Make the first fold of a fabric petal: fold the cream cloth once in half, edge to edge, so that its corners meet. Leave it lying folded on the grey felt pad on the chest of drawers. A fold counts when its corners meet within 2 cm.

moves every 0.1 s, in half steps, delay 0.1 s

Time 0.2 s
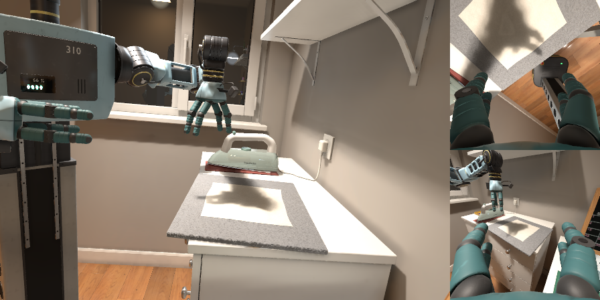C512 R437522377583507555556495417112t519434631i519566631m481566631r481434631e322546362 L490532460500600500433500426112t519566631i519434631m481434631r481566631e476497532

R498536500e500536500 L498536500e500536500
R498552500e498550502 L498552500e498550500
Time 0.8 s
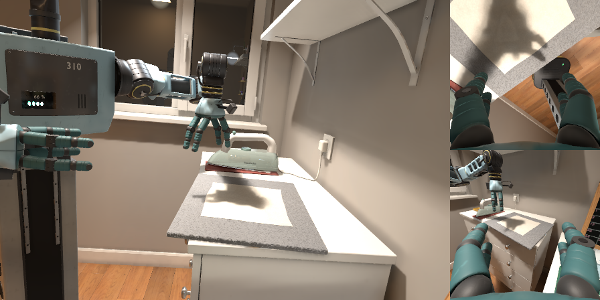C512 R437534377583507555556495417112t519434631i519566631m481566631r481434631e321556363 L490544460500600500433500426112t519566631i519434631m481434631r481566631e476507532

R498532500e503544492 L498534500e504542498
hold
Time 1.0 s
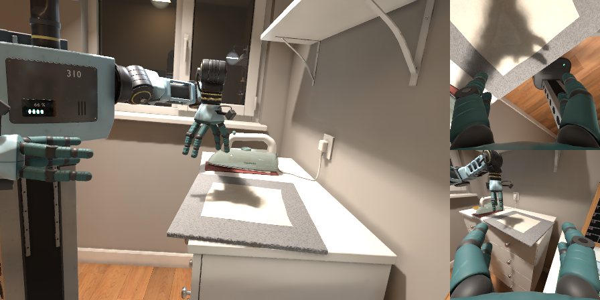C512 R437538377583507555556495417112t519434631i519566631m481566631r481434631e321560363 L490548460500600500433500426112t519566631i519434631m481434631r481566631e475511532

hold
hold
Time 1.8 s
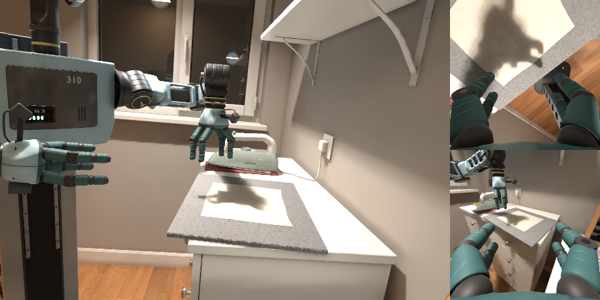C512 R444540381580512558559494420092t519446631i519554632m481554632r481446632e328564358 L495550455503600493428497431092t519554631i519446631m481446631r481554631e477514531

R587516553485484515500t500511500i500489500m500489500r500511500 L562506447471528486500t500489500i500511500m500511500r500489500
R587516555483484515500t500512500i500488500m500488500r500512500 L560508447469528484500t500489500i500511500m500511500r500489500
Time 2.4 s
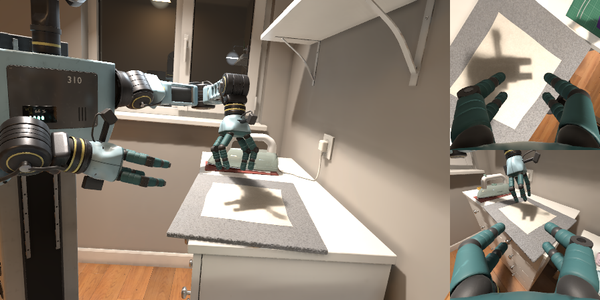C512 R467546395567531567572494431060t519462631i519538631m481538631r481462631e358562351 L512552440509594466412491453059t519537631i519462632m481462632r481538632e478512529

R578522550483484515500t500510499i500484498m500484498r500516498 L556510451467526485500t500492498i500512498m500512498r500488498
R576522548483484517500t500503500i500495500m500495500r500505500 L554510451467526485500t500497499i500505499m500505499r500495499
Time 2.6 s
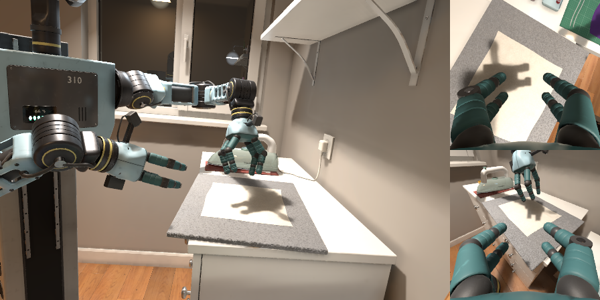C512 R474548400562538569576494435054t519465631i519535631m481535631r481465631e368560351 L517553436509590456408491462055t519535631i519464631m481464631r481536631e479512529

R576522548483484517500t500498500i500502500m500502500r500498500 L552510452469528484500t500502500i500499500m500499500r500501500
R576522548483484515500 L554510453469528484500t500504501i500496501m500496501r500504501
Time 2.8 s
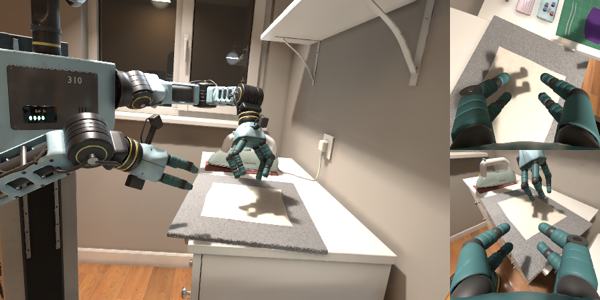C512 R481550404556544570579495439044t519469631i519529631m481529631r481471631e378557353 L522554431508585447405491471047t519532630i519469630m481469630r481531630e480510528

R576524548485484515500t500497500 L554510453469528484500
R570522545485486515500 L551510456469526484500
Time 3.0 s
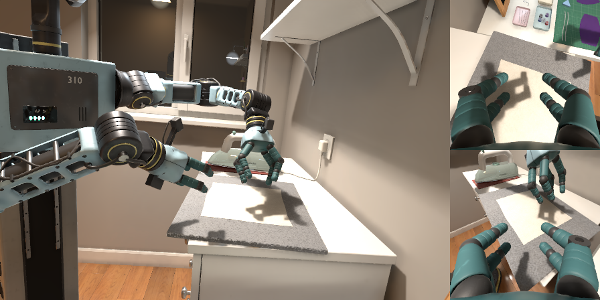C512 R488552408550550571583496444052t519465631i519533631m481533631r481467631e387553356 L527555427507579439402493480053t519535631i519466631m481466631r481534631e482508526

R561520539487486513500 L545508460471522486500
R549516532489490511500 L538508469477518488500e523480464
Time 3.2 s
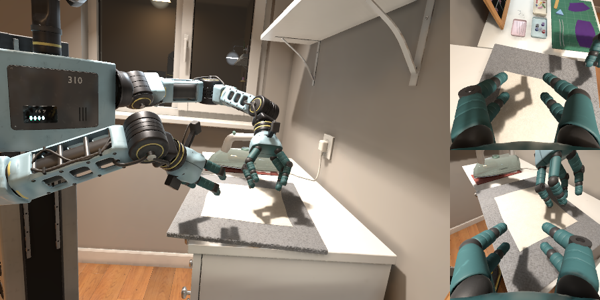C512 R494555412544555571586498448053t519465631i519534631m481534631r481466631e396548360 L531556423504573432401495489054t519535631i519465631m481465631r481535631e484506523

R536512525491492509500 L530504476481512489500e519478466
R521506516 L517502485487508493500e512488479
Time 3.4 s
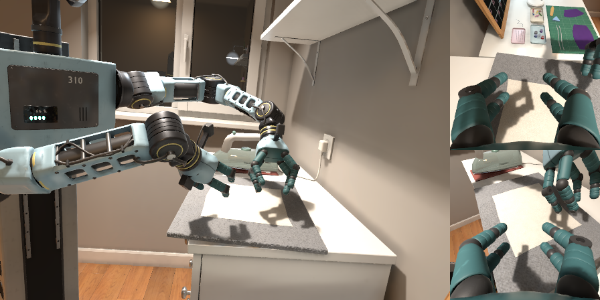C512 R499556415539559571587500451053t519465631i519534631m481534631r481466631e402543364 L535557420502569427400498495054t519535631i519465631m481465631r481535631e486504520

hold
hold
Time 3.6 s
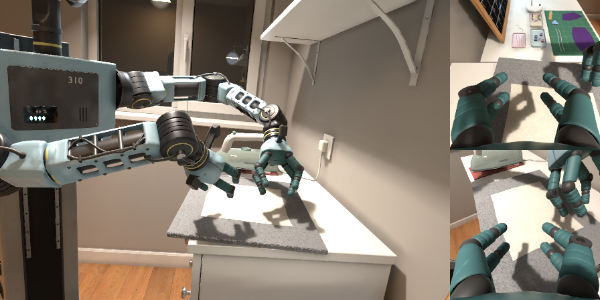C512 R501557416537560570588501453053t519465631i519534631m481534631r481466631e405540367 L537557419502566425400500497054t519535631i519465631m481465631r481535631e487502517

R496500500
hold
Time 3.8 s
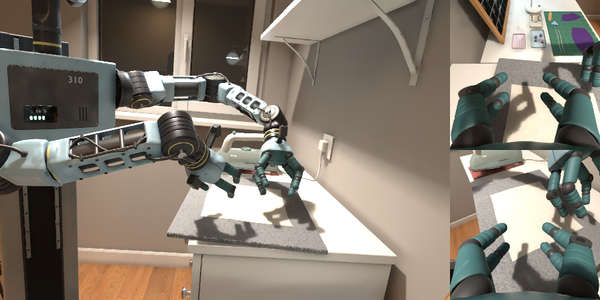C512 R501557416538561570588500452053t519465631i519534631m481534631r481466631e405539367 L537557418502565424400500497054t519535631i519465631m481465631r481535631e488503517

hold
hold
R496498500 L496496500
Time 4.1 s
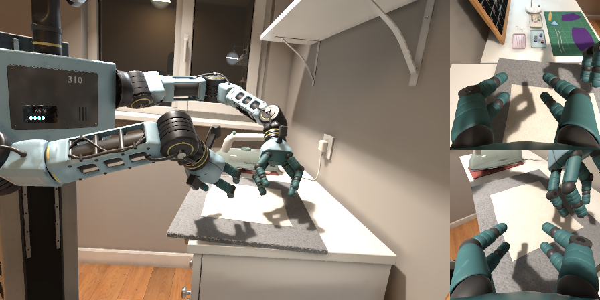C512 R501557416538561570588500452053t519465631i519534631m481534631r481466631e405540367 L537557418502565424400500497054t519535631i519465631m481465631r481535631e487503517

R496496500 L494496500
L494496500
hold
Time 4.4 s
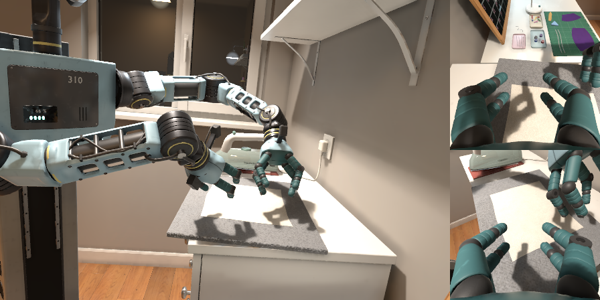C512 R501557416538561570588500452053t519465631i519534631m481534631r481466631e405540367 L536557418502565424400500497054t519535631i519465631m481465631r481535631e487503517

hold
R498512504 L496510494
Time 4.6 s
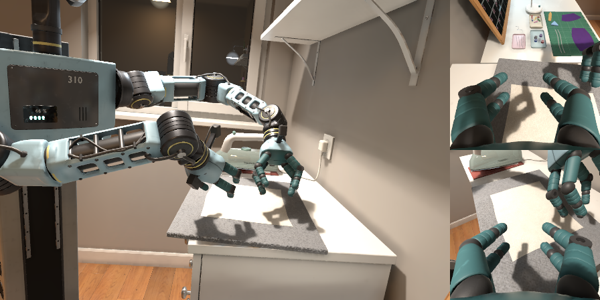C512 R501557416538561570588500452053t519465631i519534631m481534631r481466631e405540367 L536557419502565424400500497054t519535631i519465631m481465631r481535631e487503518

R501526510502500498500 L495524488e510488479
R505540516504500498500 L495540482
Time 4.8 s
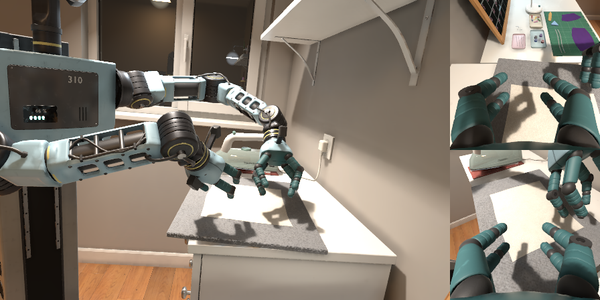C512 R501558417538561570588500452053t519465631i519534631m481534631r481466631e405540367 L536558418502565424400500497054t519535631i519465631m481465631r481535631e488503517

R507548517504500496500 L496548480
R505550518504500498500 L495550482
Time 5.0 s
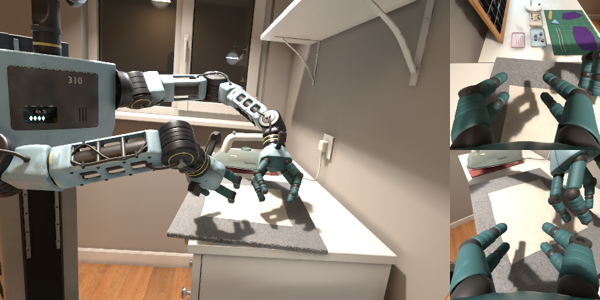C512 R502562418538559571588500452053t519465631i519534631m481534631r481466631e405541369 L536562416502565424400500497054t519535631i519465631m481465631r481535631e489501515

R503546514 L495546484498500498500
R501538510502500498500 L495536490
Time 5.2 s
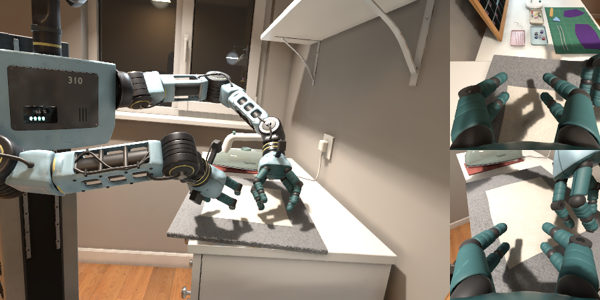C512 R503567420539558572588500453053t519465631i519534631m481534631r481466631e405543371 L536567414502565424400500497054t519535631i519465631m481465631r481535631e490502512

R498530504 L496528496e509504483
R498524500 L498522498500500500500e507502485
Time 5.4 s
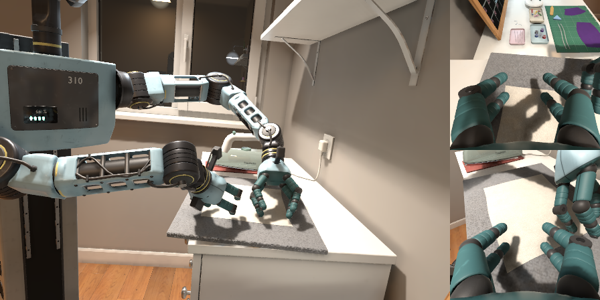C512 R503570421539558572588500453053t519465631i519534631m481534631r481466631e405544372 L536570414502565424400500498054t519535631i519465631m481465631r481535631e491503511

R496522500 L496520500e507502485
L496516500
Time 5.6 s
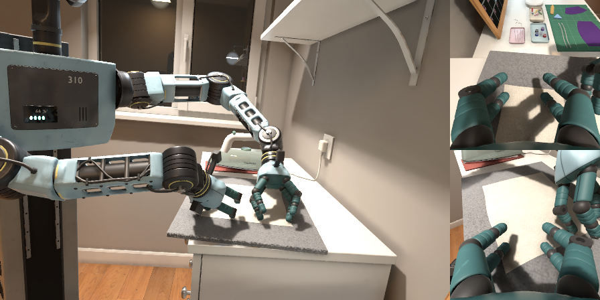C512 R503572421539557572588500453053t519465631i519534631m481535631r481466631e405544373 L536572413502564424400500497054t519535631i519465631m481465631r481535631e492503510

hold
R500514498r500497501
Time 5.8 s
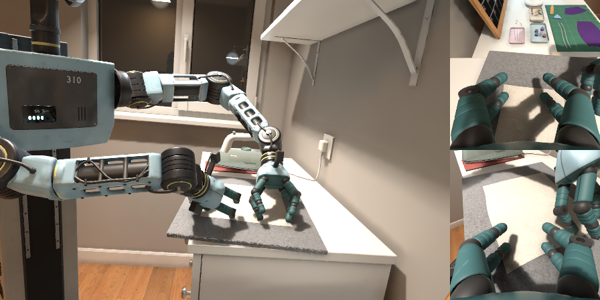C512 R503572421539557572588500452053t519465631i519534631m481536631r481467630e405545373 L535572413502564423400500497054t519535631i519465631m481464631r481534631e492503509

R502514498 Lr500502500
Rm500498501r500496502
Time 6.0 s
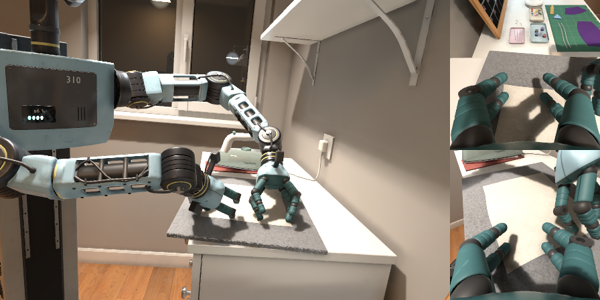C512 R503572421539557572588500452053t519465631i519534631m481536631r481467630e405544373 L535572413502564423400500497054t519535631i519465631m481464631r481534631e492503509

Lm500501500
Rt500505500i500495500m500495500r500503501 Lt500495500i500505500m500505500r500496501
Rm500495500r500504500 Lr500495501
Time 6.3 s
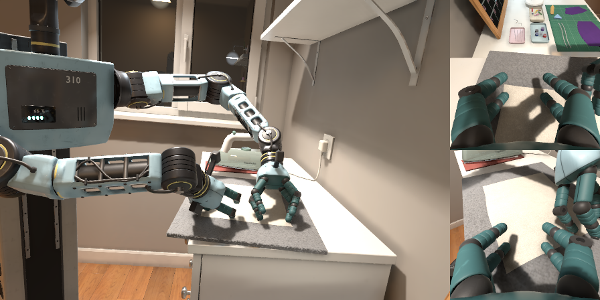C512 R503572421539557572588500453053t519465631i519534631m481535631r481467631e406544374 L536572413502564423400500497054t519535631i519465631m481464631r481534630e492503509

R500512500t500505500r500505500 L500512500t500495500i500505500
Rt500505500i500495500 L500512500t500495500i500505500
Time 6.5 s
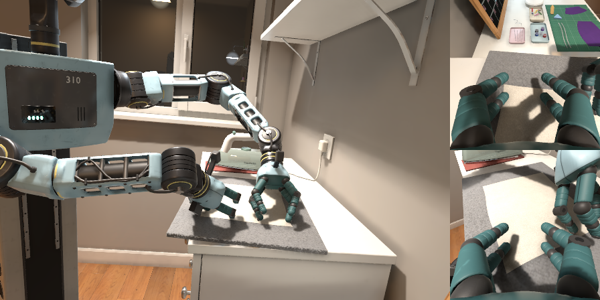C512 R503572421539557572588500453047t519468631i519532631m481535631r481467631e406544374 L535572413502564423400500497048t519532631i519468631m481464631r481534631e492503509

Rt500505500i500495500 Lt500495500i500505500m500505500r500495500
Rt500505500 Lt500495500i500505500
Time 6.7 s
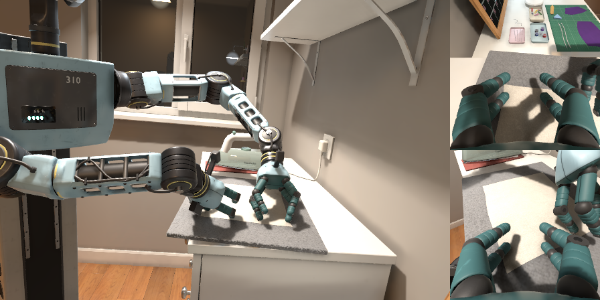C512 R503572421539557572588500452043t519471631i519530631m481535631r481467631e405544373 L536572413502564424400500497043t519529631i519470631m481465631r481534631e492503509

Rt500504500i500495500m500499500r500500501 Lt500495500i500506500m500501500r500499500
Rt500504500i500495500r500500501 Lt500495500i500506500
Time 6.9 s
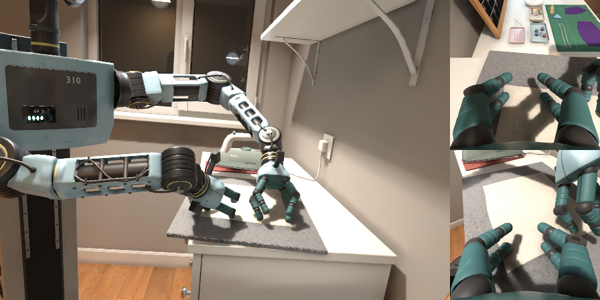C512 R503572421539557572588500453037t519474631i519527631m481535631r481467631e405544373 L536572413502564424400500497037t519526631i519473631m481465631r481534631e492503509

Rt500504500r500500501 Lt500495500i500506500
R500512500500502500500t500504500i500496500m500499500r500501500 Lt500495500i500506500r500499500
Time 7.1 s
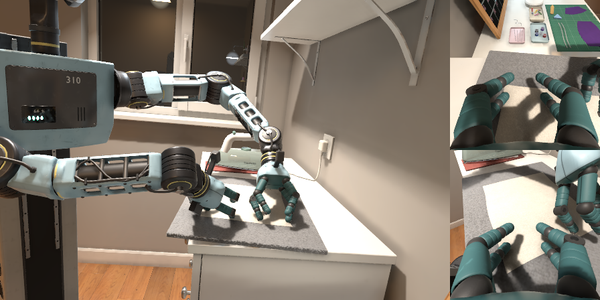C512 R503572421539557572588500453031t519476631i519524631m481535631r481467631e405544373 L536572413502564424400500497031t519523631i519476631m481465631r481535631e492503509

Rt500504500i500496500r500501500 Lt500495500i500506500r500500501
Rt500504500i500496500m500499500r500501500 Lt500495500i500506500
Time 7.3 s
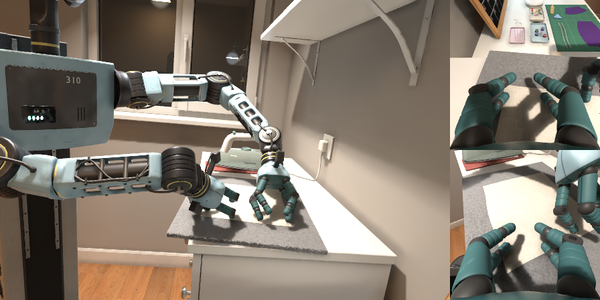C512 R503572421539557572588500452027t519479631i519522631m481536631r481467631e405544373 L536572413502564424400500497024t519520631i519480631m481465631r481535631e492503509

Rt500504500i500496500m500499500r500500501 Lt500495500i500506500
R502512498t500504500i500496500m500499500 Lt500495500i500506500
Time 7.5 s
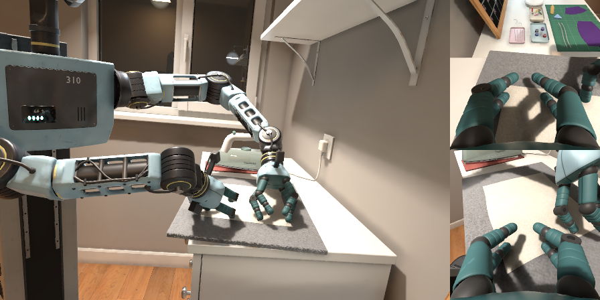C512 R502572421539557572588500452022t519481631i519519631m481536631r481467631e405545373 L536572413502564424400500497018t519517631i519483631m481465631r481535631e492503509

Rt500504500i500496500 Lt500495500i500506500
Rt500504500i500496500 Lt500495500i500506500
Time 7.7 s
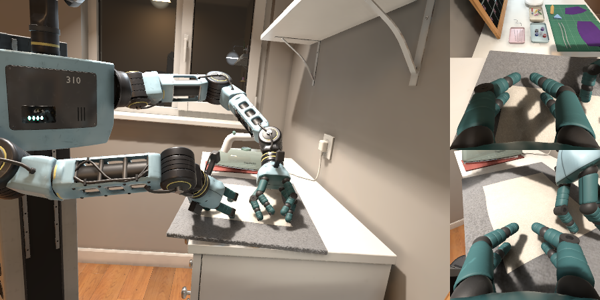C512 R503572421539557572588500452017t519484631i519517631m481536631r481467631e405545373 L536572413502564424400500497011t519514631i519487631m481465631r481535631e492503509

Rt500504500i500496500 Lt500495500i500506500
Rt500504500i500496500 Lt500495500i500506500
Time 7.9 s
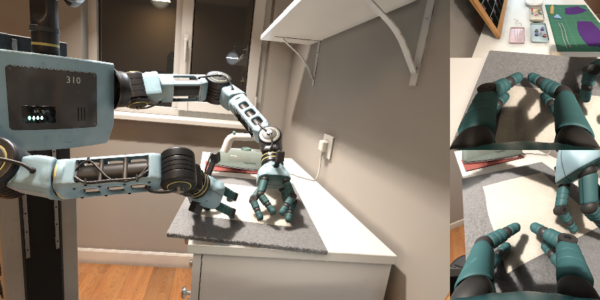C512 R503572421539557572588500452013t519486631i519515631m481536631r481467631e405544373 L536572413502564424400500497005t519511631i519490631m481465631r481535631e492503508

Rt500504500i500496500 Lt500495500i500506500
Rt500504500i500496500 Lt500495500i500506500
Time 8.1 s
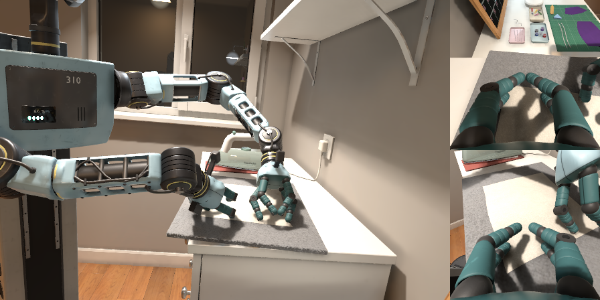C512 R503572421539557572588500452008t519489631i519513631m481535631r481467631e405544373 L536572413502564424400500498000t519508631i519493632m481465631r481535631e492503508

Rt500504500i500496500 Lt500494499i500506499
Rt500504500i500501500 Lt500496499i500504498m500501500r500499500
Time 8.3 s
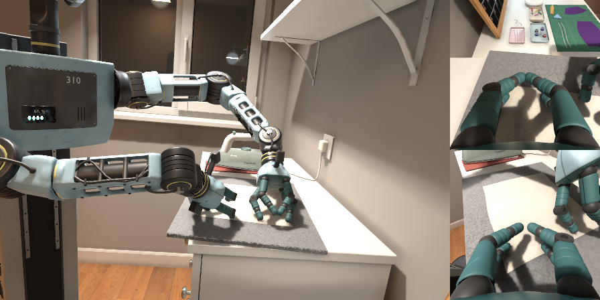C512 R503572421539557572588500452003t519491631i519511631m481535631r481467631e405544373 L536572413502564424400500498000t519507632i519494633m481465631r481535631e492503508

Rt500504500 Lt500492496i500514493m500511499r500488499
Rt500505500 Lt500484491i500525485m500524494r500476494
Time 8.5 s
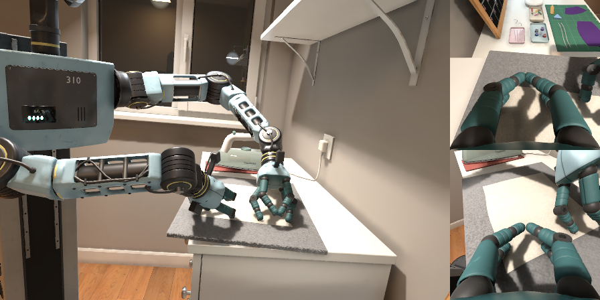C512 R503572421539557572588500452000t519493631i519509631m481535631r481467631e405544373 L536572413502564424400500498000t519506632i519494633m481465631r481535631e492503508

Rt500505500 Lt500477486i500535475m500536488r500463488
Rt500501499i500497499m500496500r500504500 Lt500476485i500537473m500533487r500464486
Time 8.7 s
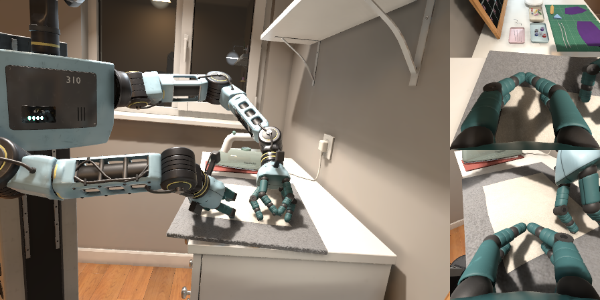C512 R503572421539557572588500452000t519496631i519511631m481536631r481467631e405544373 L535572413502564424400500498000t519505631i519494632m481471630r481532631e492503509

Rt500508495i500485494m500483497r500516497 Lt500475485i500538473m500520492r500474490
Rt500515490i500473486m500471492r500529491 Lt500474485m500509497r500488496
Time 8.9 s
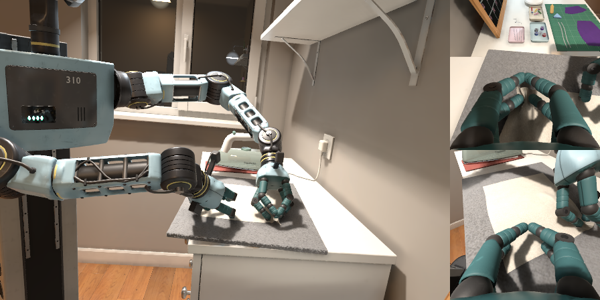C512 R503572421539557572588500452000t519498631i519512631m481535631r481467631e405545373 L535573413502565424400500497000t519504631i519495632m481494623r481509624e492503508

Rt500520487i500467479m500462487r500539486
Rt500521487 Lm500510496r500487495
